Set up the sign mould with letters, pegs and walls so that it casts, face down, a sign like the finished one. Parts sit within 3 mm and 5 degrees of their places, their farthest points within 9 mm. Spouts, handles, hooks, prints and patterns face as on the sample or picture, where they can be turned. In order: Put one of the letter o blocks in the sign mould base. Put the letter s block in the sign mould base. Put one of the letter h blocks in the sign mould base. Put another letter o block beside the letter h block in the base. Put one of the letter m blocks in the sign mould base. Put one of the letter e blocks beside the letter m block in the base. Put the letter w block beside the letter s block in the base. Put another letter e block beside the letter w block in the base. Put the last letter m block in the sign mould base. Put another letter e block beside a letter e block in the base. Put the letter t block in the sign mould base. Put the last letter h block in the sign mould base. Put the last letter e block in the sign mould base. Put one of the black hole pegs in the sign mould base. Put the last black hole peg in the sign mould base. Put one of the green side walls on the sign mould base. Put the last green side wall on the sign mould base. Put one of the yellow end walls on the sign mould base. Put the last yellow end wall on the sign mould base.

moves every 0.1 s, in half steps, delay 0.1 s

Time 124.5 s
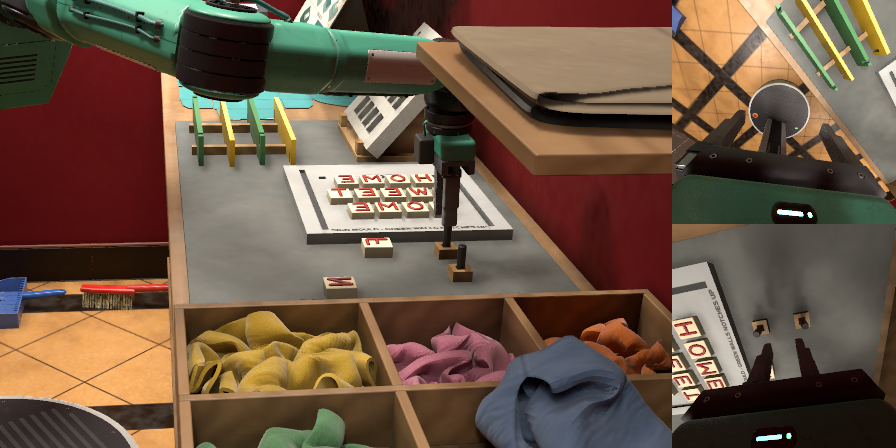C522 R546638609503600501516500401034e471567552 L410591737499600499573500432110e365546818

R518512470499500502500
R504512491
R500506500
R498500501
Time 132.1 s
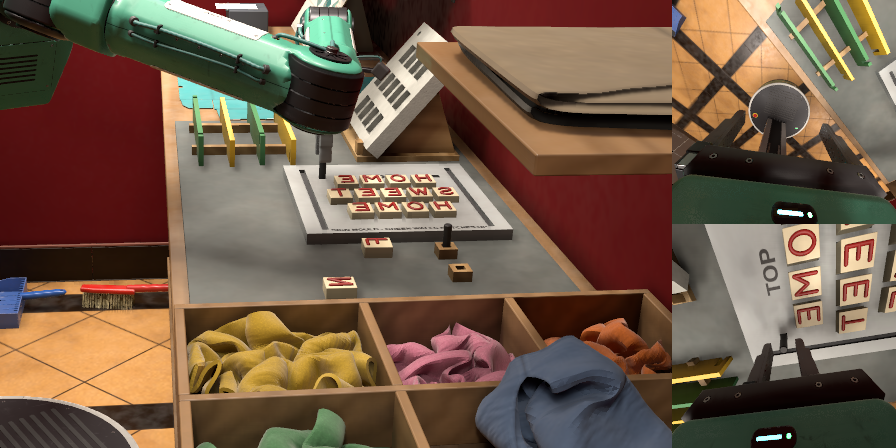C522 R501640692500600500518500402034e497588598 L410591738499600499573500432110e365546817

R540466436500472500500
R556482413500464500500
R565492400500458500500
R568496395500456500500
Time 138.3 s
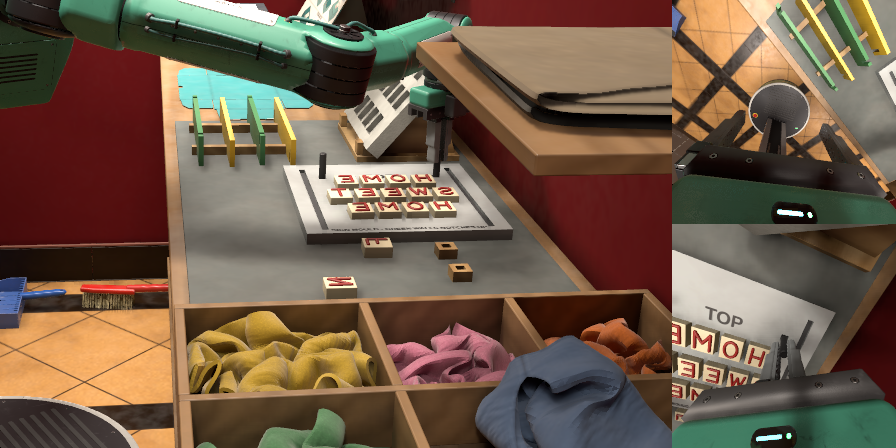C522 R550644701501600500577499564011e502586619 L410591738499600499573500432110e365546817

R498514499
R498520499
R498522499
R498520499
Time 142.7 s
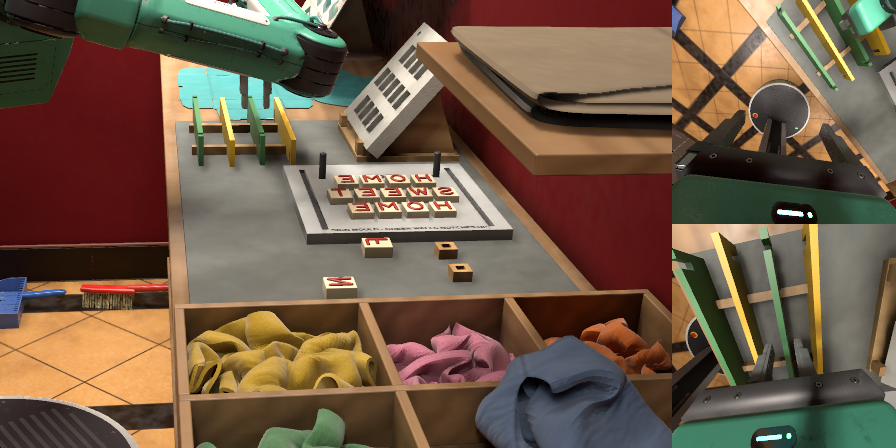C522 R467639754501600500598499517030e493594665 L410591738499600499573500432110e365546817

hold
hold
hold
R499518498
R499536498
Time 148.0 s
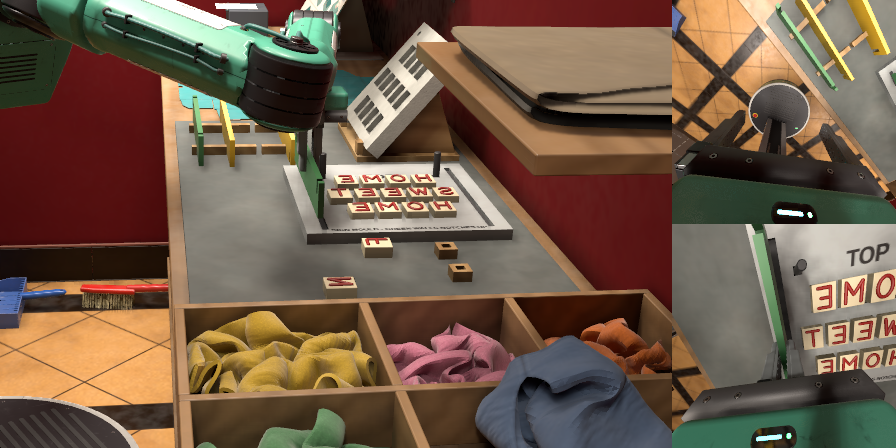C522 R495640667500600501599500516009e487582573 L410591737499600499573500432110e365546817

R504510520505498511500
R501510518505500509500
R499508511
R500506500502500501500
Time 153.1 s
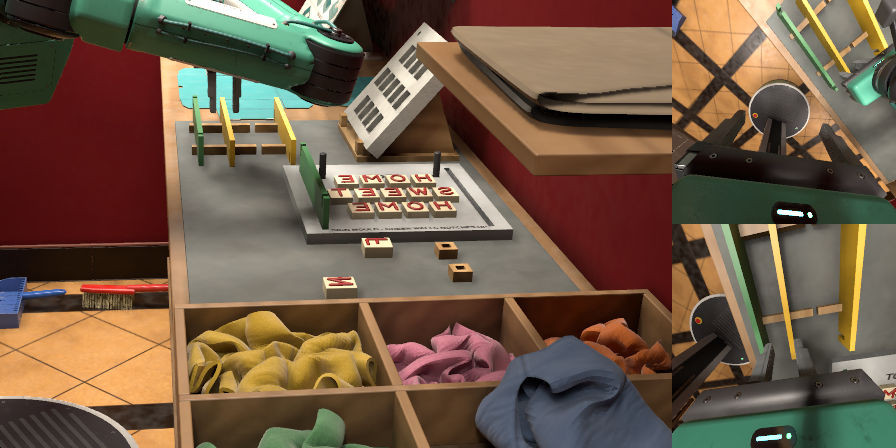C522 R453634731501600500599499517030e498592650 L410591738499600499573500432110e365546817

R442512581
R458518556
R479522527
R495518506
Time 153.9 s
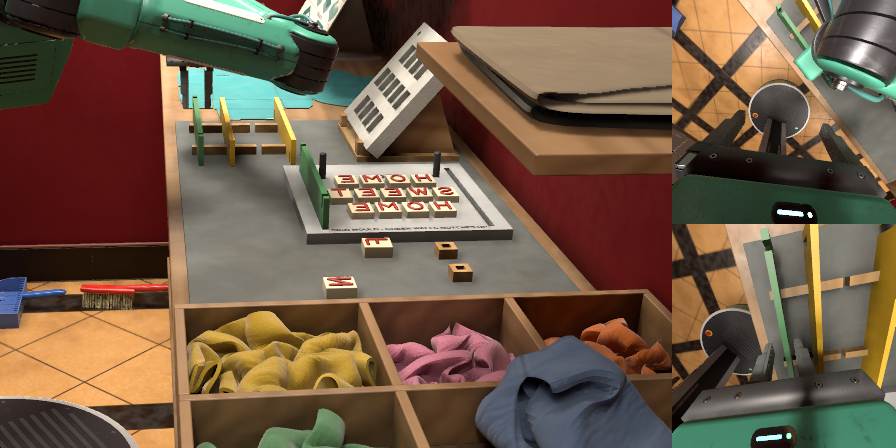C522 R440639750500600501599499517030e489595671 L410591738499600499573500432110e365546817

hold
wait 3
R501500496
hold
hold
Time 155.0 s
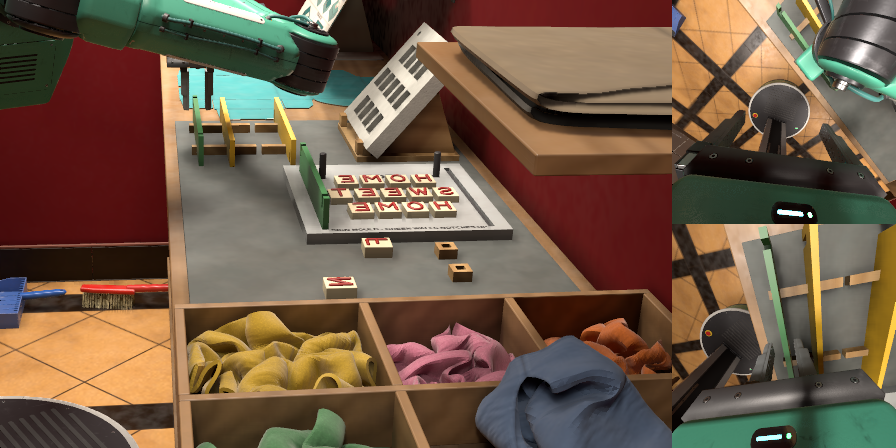C522 R440641749500600501599499517030e489596671 L410591738499600499573500432110e365546817

R499540498500500500470
R499526498500500500500
hold
hold
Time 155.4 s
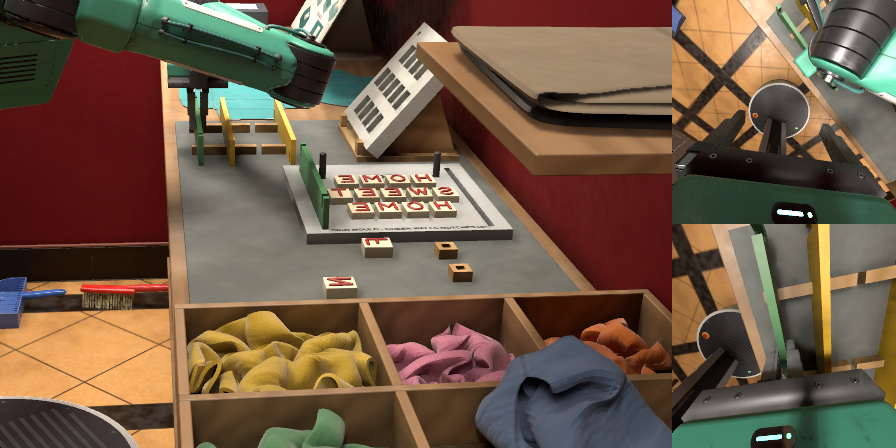C522 R440649749500600500599500516009e488600669 L410591738499600499573500432110e365546817

R499498498
R499478498
R499456498
R499438498
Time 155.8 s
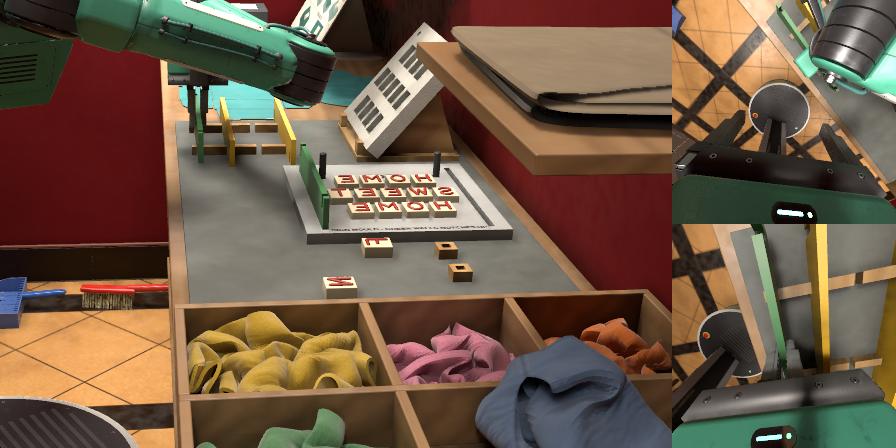C522 R440646749500600500599500516009e489600670 L410591738499600499573500432110e365546817

R499430498
R506430492
R516438485e520450490
R545456462e537444454
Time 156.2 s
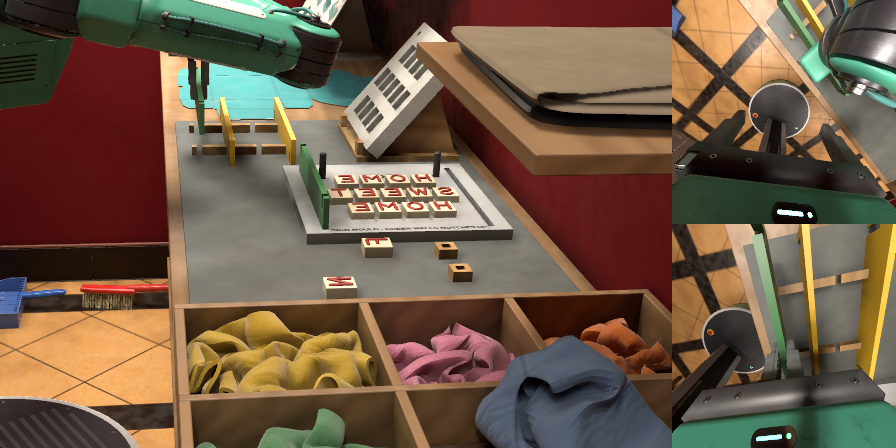C522 R441633749500600500599500516009e490593671 L410591738499600499573500432110e365546817

R572476438
R593490419
R600496413
R602498412
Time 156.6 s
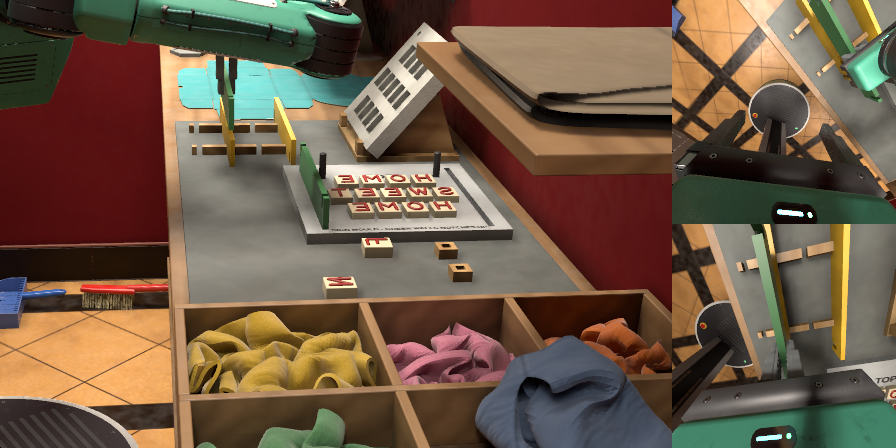C522 R458628735500600501599500516009e499585655 L410591738499600499573500432110e365546817

R600498415
R600498415
R600498415
R603498416
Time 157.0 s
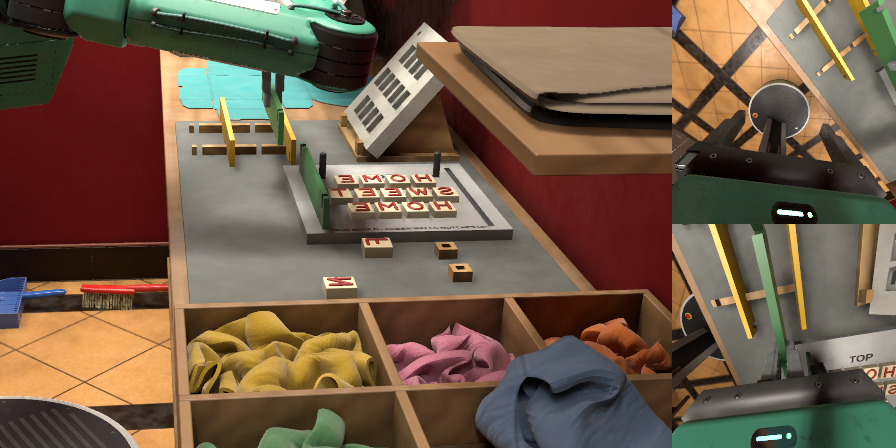C522 R482628715500600500599500516009e503582623 L410591738499600499573500432110e365546817

R605498418
R606498421
R610498427
R612498434
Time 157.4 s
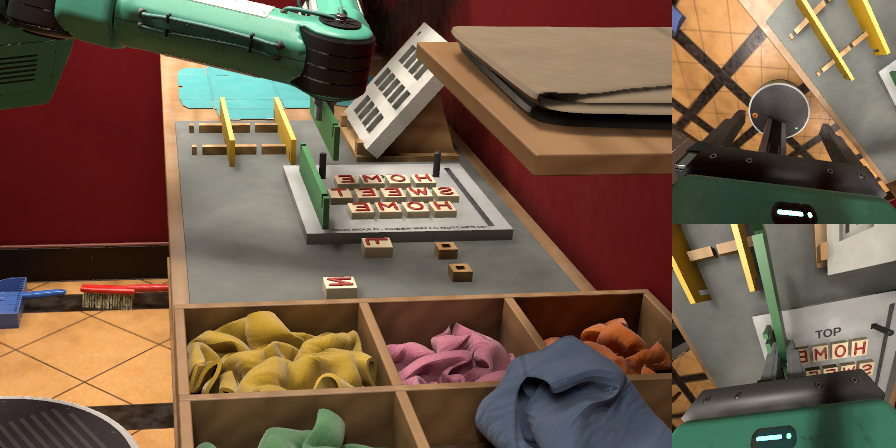C522 R503628700500600500599500516009e501580608 L410591737499600499573500432110e365546817

R616498440e491486463
R618498447e495486476
R622496452e500488494
R623498458499498498500
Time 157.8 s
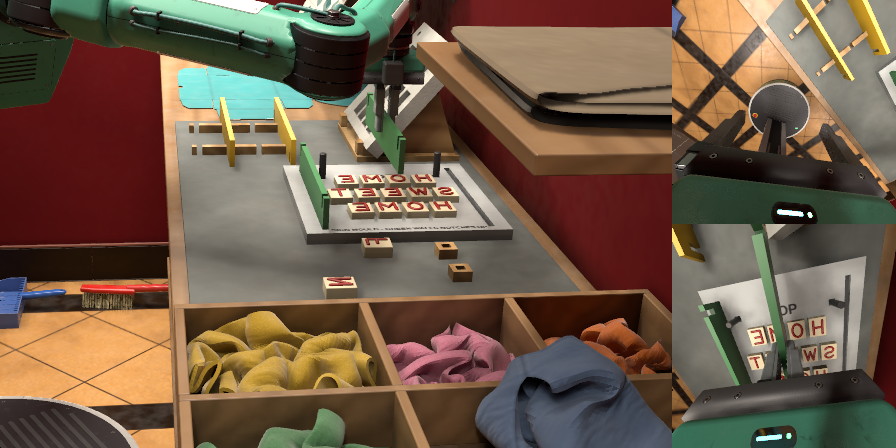C522 R529629687499600500599501516009e499578598 L410591737499600499573500432110e365546817

R621498463
R610506468
R590516474
R552534487
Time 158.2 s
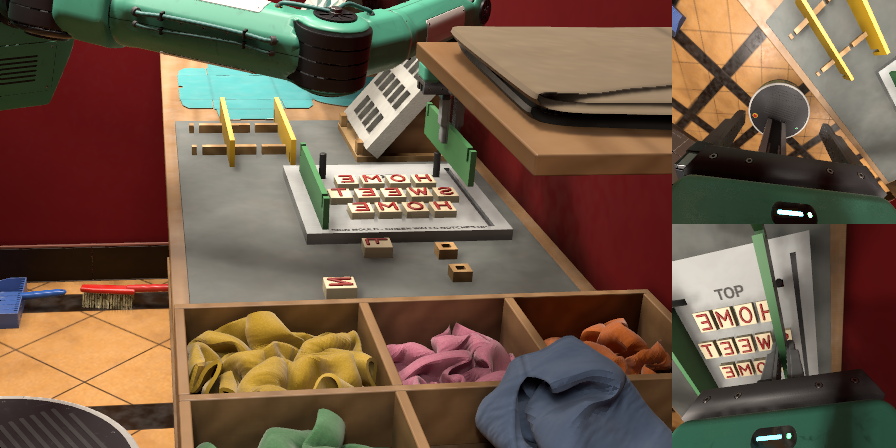C522 R554630679499600500599501517009e500577601 L411591737499600500573500432110e365546817

R518548497
R499544502
R497530503
R497512503
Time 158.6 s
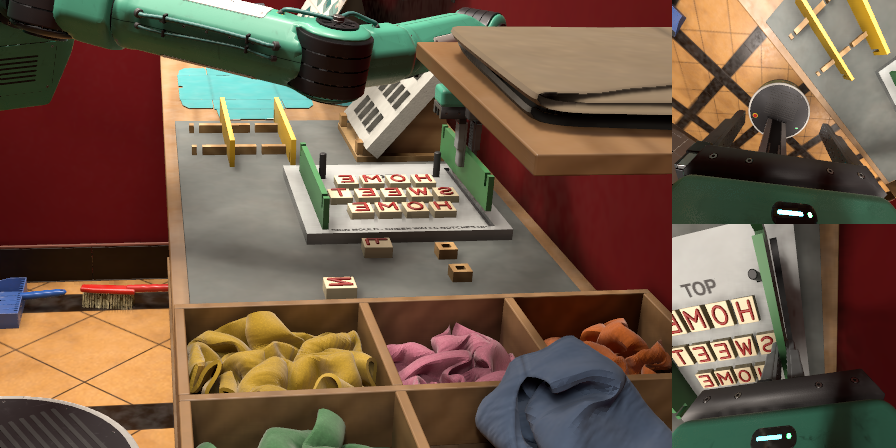C522 R559639677500600500599500517009e501580603 L410591737499600499573500432110e365546817

hold
hold
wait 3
R494496502
hold
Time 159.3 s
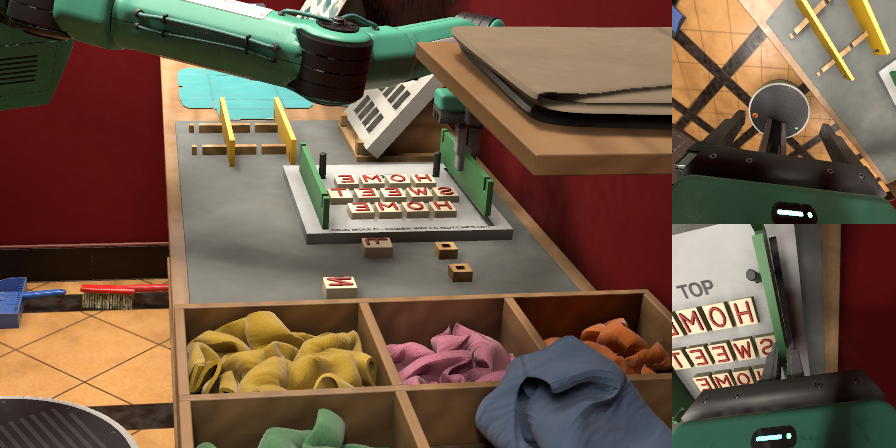C522 R559640678500600500599500517009e501581604 L410591737499600499573500432110e365546817

R496496501
hold
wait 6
R500500508503500503500
R503502516505500509500
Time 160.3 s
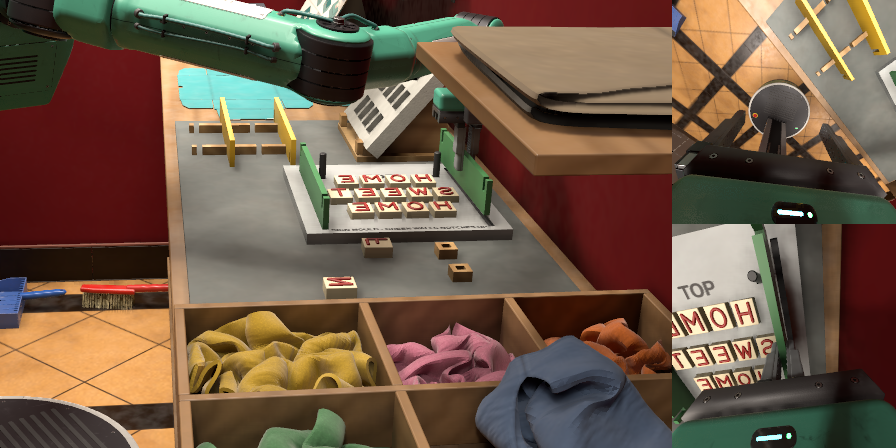C522 R559640679499600501599501517009e501581604 L410591737499600499573500432110e365546817

R504504520505502511500
R503504518505502509500
R503506510
R502506499502500499500
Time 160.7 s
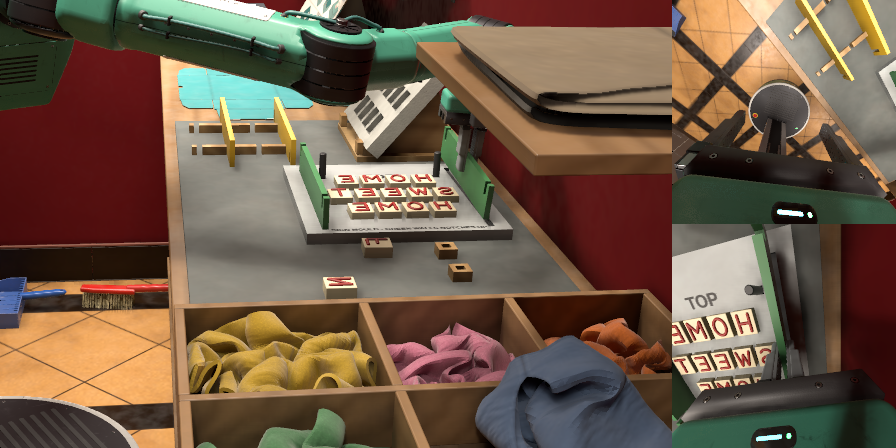C522 R560642682492600504598507516009e501582609 L411591738499600499573500432110e365546817

R502502493
R503498489502500499500
R505500488
R507500488
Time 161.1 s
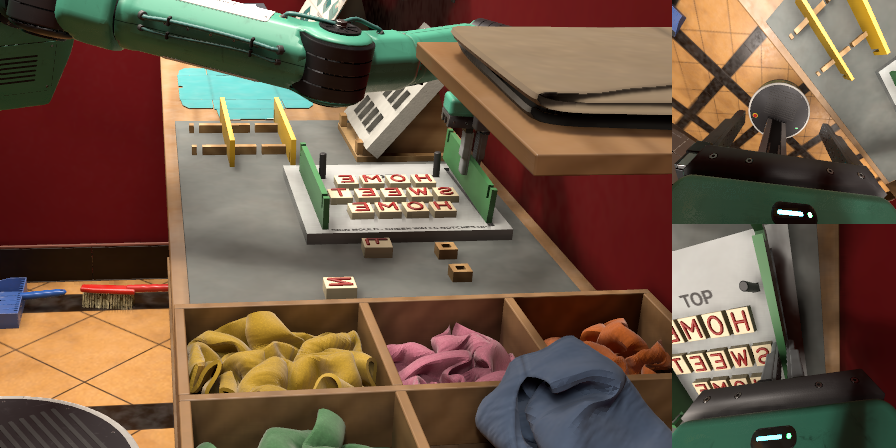C522 R561643680493600504598506516009e501583609 L410591737499600499573500432110e365546817

R504500491501500498500
R502498491500498494500
R498500492502498491500
R495502491501500489500
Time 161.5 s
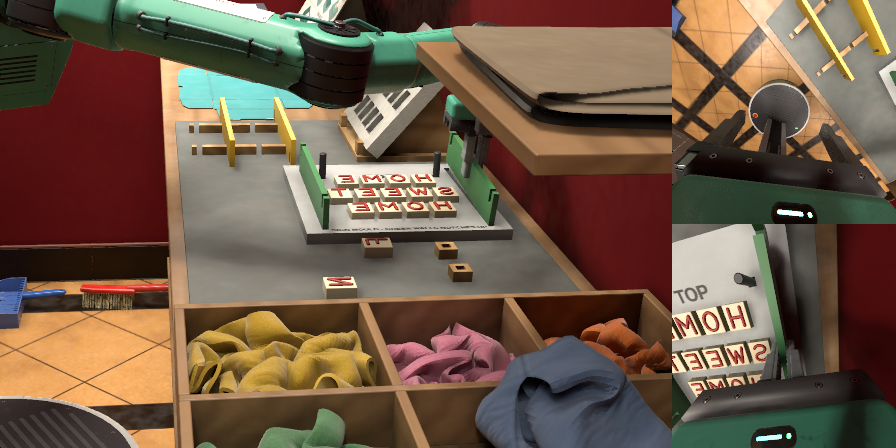C522 R562643678494600505599505516009e501583607 L410591738499600499573500432110e365546817

R494504493499500490500
R495504497
R496508499498500499500
R496512501496500499500
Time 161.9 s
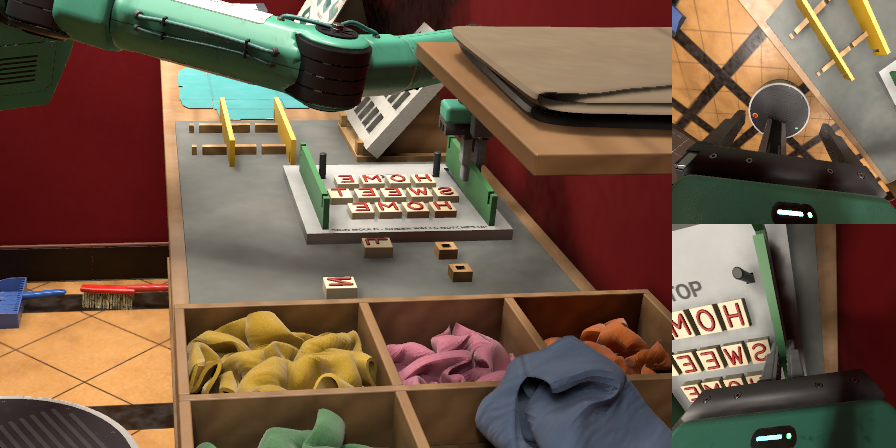C522 R561645678500600505599500516009e500583603 L410591738499600499573500432110e365546817

R496516501496500499500
R497518503498500499500
R498518501498500501500
R498514501
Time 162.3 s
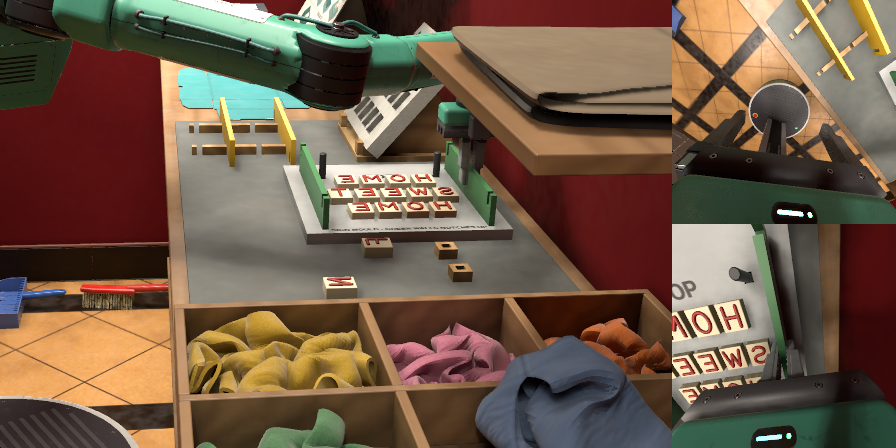C522 R561646678501600501599499516009e501583606 L410591738499600499573500432110e365546817

R498508501
R498502501
hold
hold
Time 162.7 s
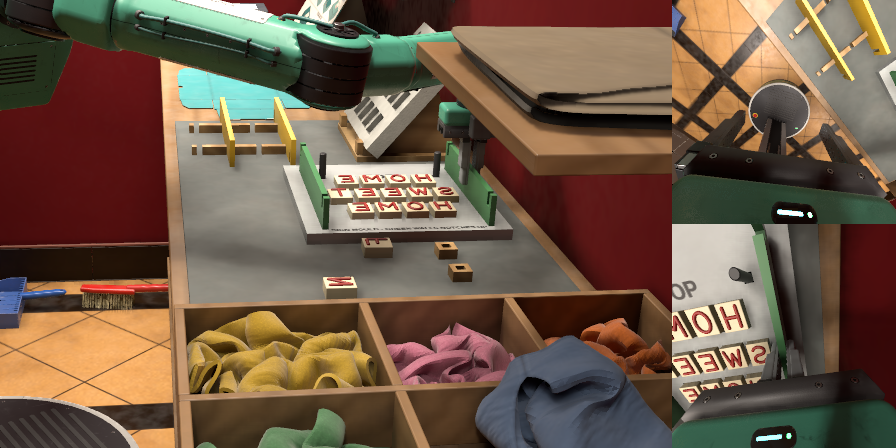C522 R561646678500600501599500516009e501583606 L410591738499600499573500432110e365546817

R496500501
hold
hold
R496498501
R496494501
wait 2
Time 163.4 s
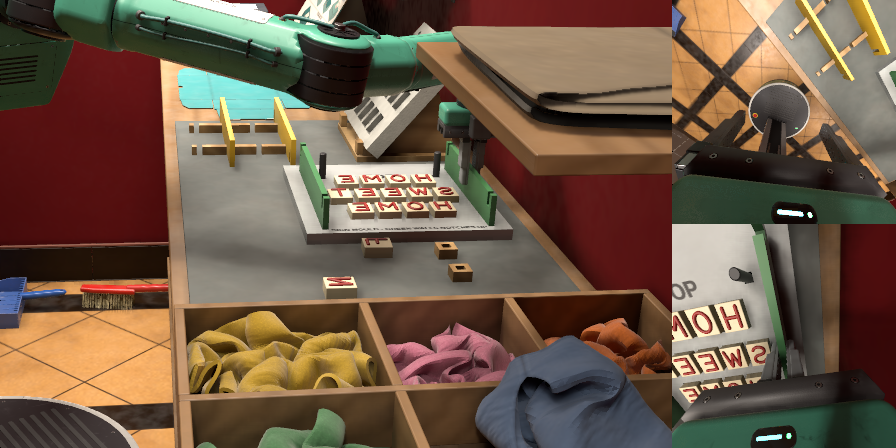C522 R561646678500600501599500516009e501583605 L411591737499600499573500432110e365546817

hold
R498496501500500500521
R498492501
R496474501
R494454502
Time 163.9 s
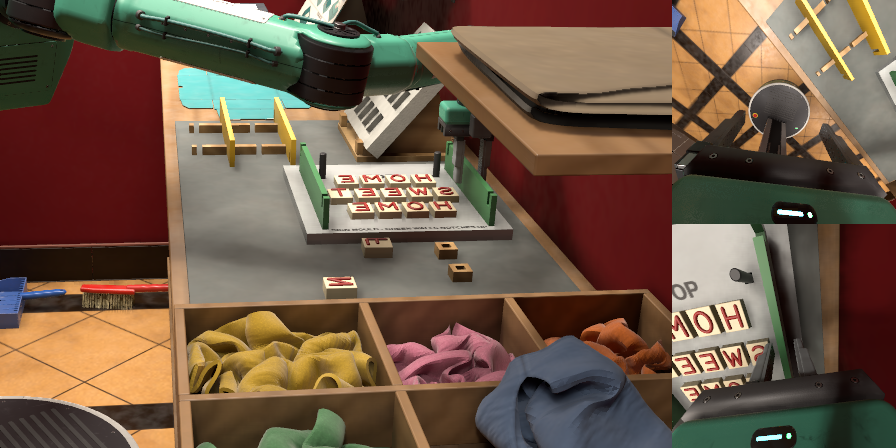C522 R561645678500600501599500516030e501583606 L410591738499600499573500432110e365546817

R482444516
R464448533
R439466557
R420482577
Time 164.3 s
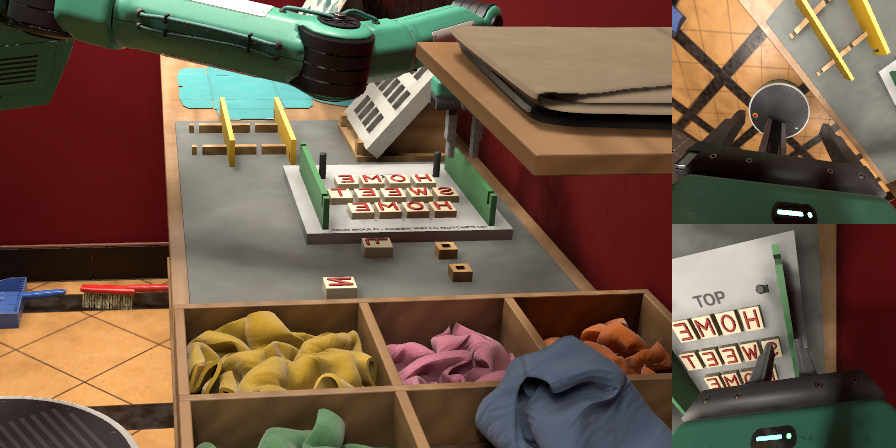C522 R554634685500600501599500516030e501579606 L410591737499600499573500432110e365546817

R409494589
R406498592
R403498590
R403498590
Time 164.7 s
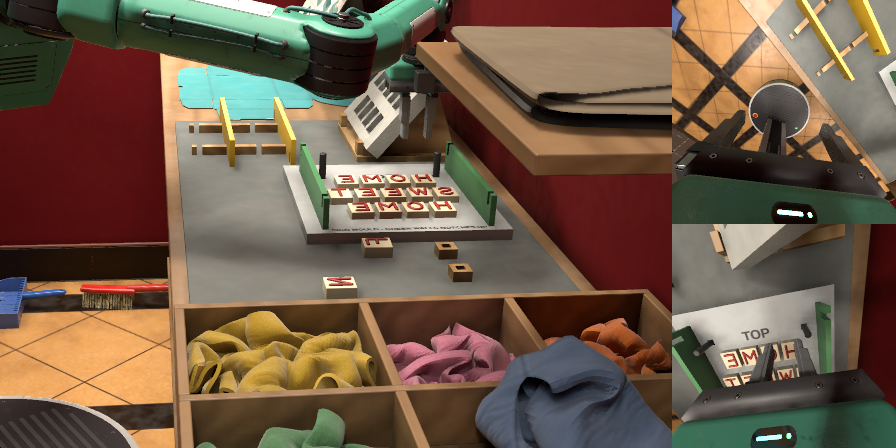C522 R537634702500600501599500516030e502581612 L410591738499600499573500432110e365546817

R403498590
R404498592
R406498592
R406498592
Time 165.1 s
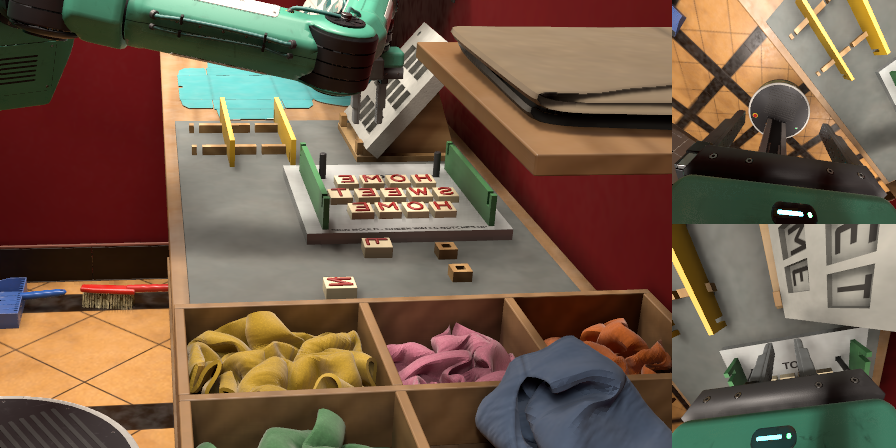C522 R516634722500600501599500516030e503583626 L410591738499600499573500432110e365546817

R403498590
R403498590
R405498590
R410502586
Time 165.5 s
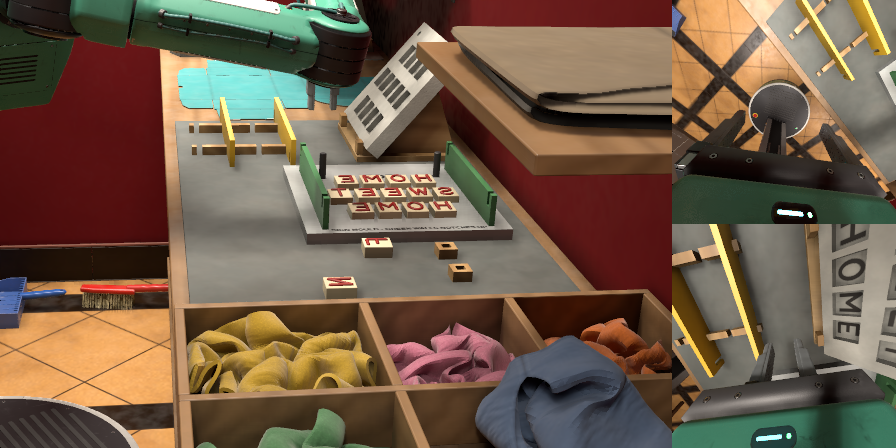C522 R496634741500600500599500516030e501585645 L410591738499600499573500432110e365546817

R422512575
R438524558
R465528531
R488524510
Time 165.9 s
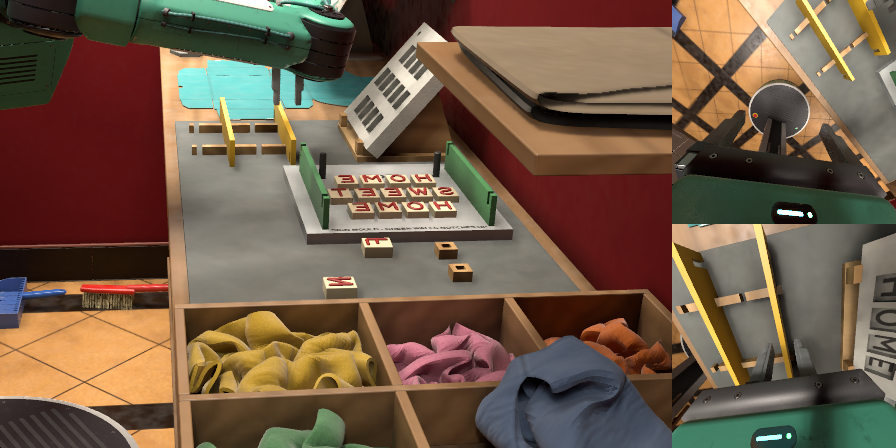C522 R481638756500600500599500516030e496588662 L410591738499600499573500432110e365546817

R498514499
hold
hold
hold
hold
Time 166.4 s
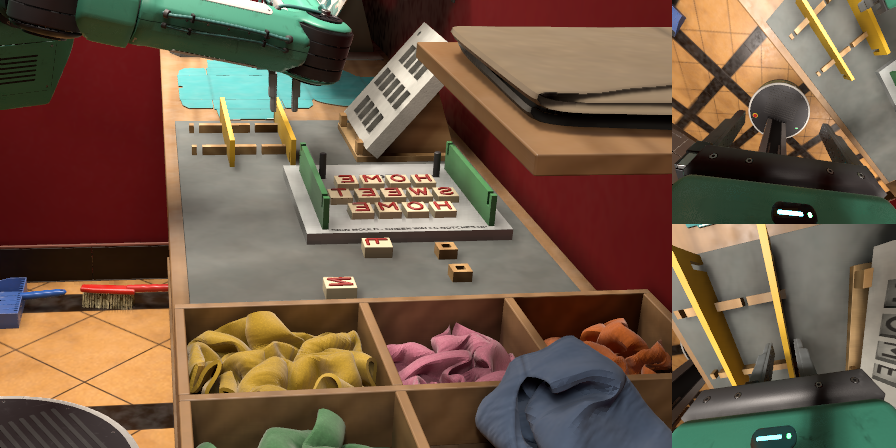C522 R480640757500600501599500516030e495589664 L410591738499600499573500432110e365546817

hold
R501498496
hold
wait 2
R501520498500498500500
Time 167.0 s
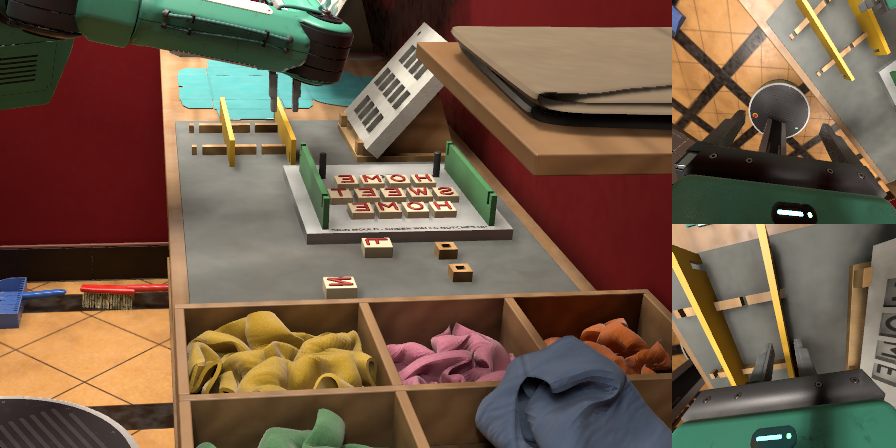C522 R481640756500600501599500516030e495589663 L410591738499600499573500432110e365546817

R501540498
R499546498500498500500
R499540498499498498470
R498526499
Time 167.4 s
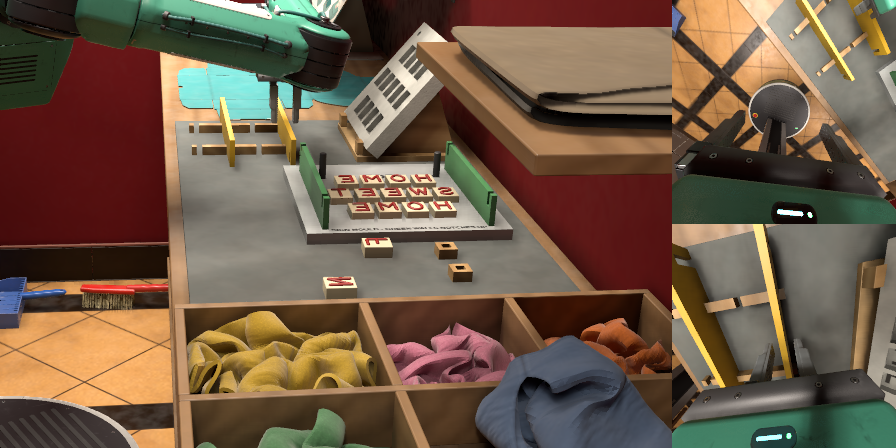C522 R481647756500600501599500517030e494592663 L410591738499600499573500432110e365546817

hold
hold
R499496498
R499480498
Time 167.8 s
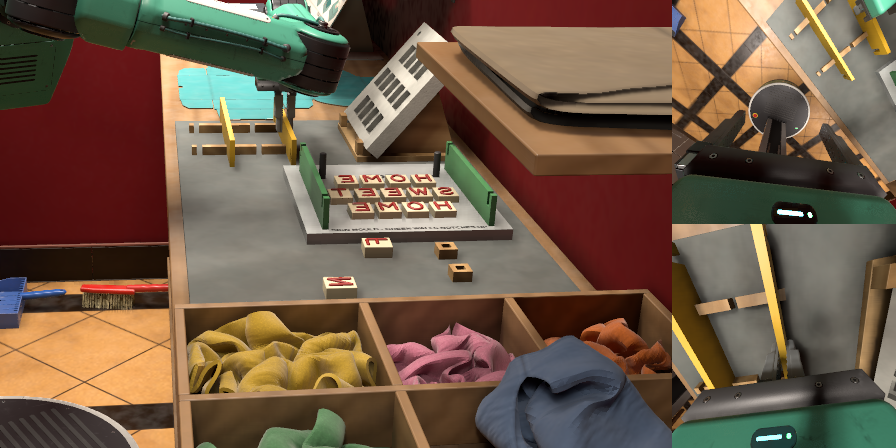C522 R481650756501600500598499518009e494594663 L410591738499600499573500432110e365546817

R500458500
R500440500
R499434498
R499432496
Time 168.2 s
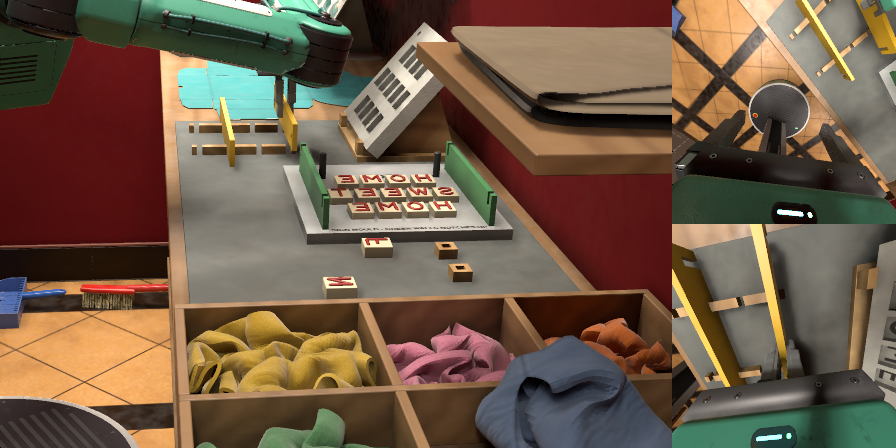C522 R481641756501600500598499518009e495590663 L410591738499600499573500432110e365546817

R504434493500496500500
R516448477500484500500
R529466456500470500500
R540480443500462500500
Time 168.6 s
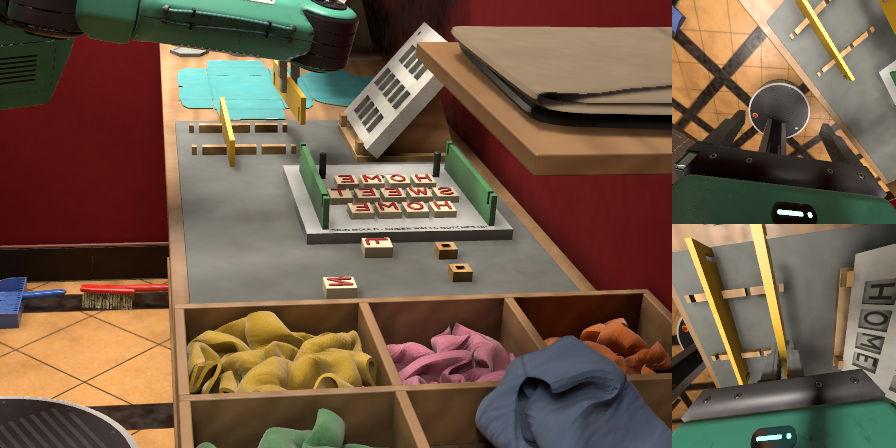C522 R483630753501600500597499526009e497584662 L410591738499600499573500432110e365546817

R542488436501456502500
R542496436500456500500
R544498435500456500500
R544498435498456501500
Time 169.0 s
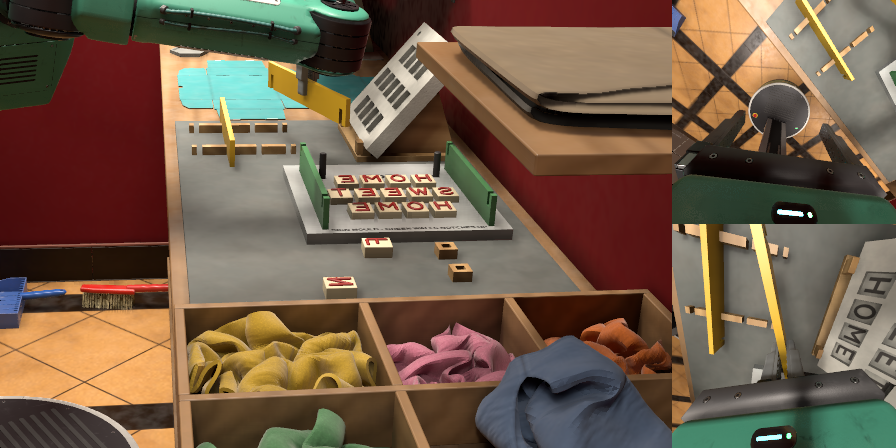C522 R493628740501600501584499555009e501582648 L410591738499600499573500432110e365546817

R544498435498456501500
R544498435500456500500
R542498438500454500500
R542498438499454498500
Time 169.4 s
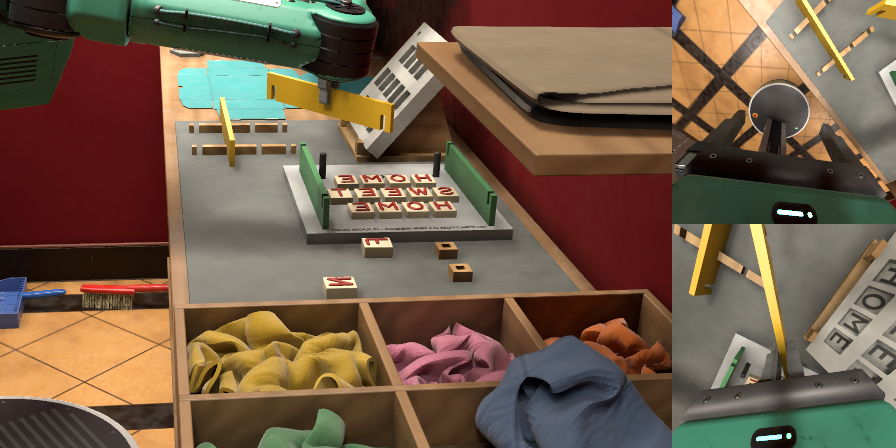C522 R503628726500600501561499579009e503580634 L410591738499600499573500432110e365546817

R544498437499456498500
R544496435500456500500
R542496436500456500500
R542498438500456500500
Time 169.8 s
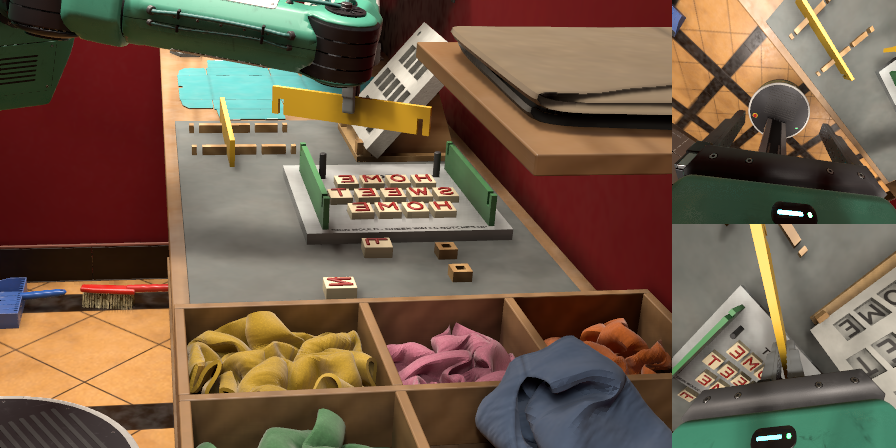C522 R514628711500600501527499596009e503578617 L410591738499600499573500432110e365546817

R541498438500456500500
R539498441498458501500
R536498446499462498500
R531502456499468498500
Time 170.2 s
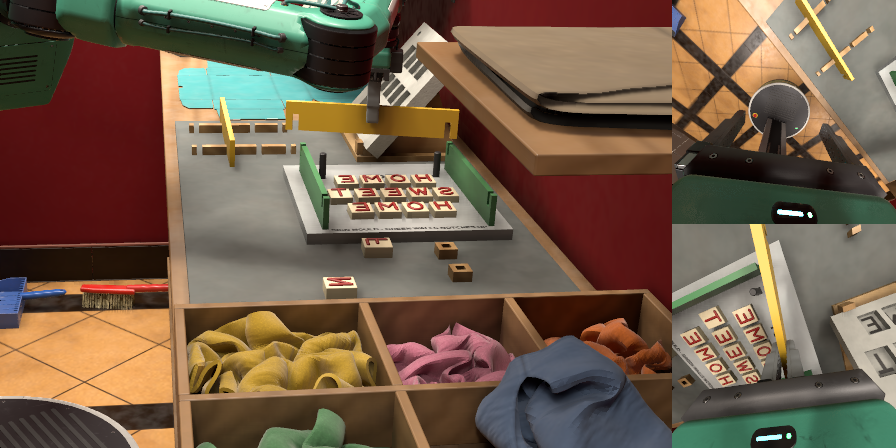C522 R522628700500600500500500600009e502578609 L410591737499600499573500432110e365546817

R522504467499476498500
R511508480500486500500
R504512491500492500500
hold
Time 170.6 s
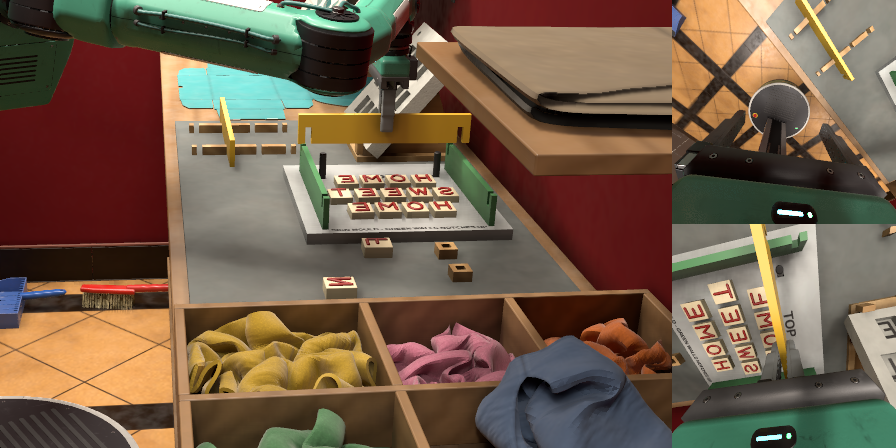C522 R526630694500600501484499599009e501577603 L410591737499600499573500432110e365546817

R498500501
hold
hold
hold
hold
hold
R496498501
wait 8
R498504501
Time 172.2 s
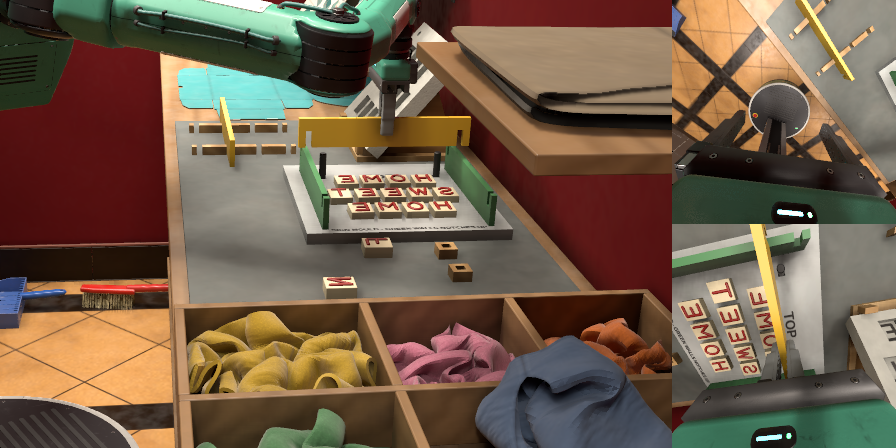C522 R526631694500600500483500599009e501578603 L410591738499600499573500432110e365546817

R498510501
R498512501
R496510501
R496504507
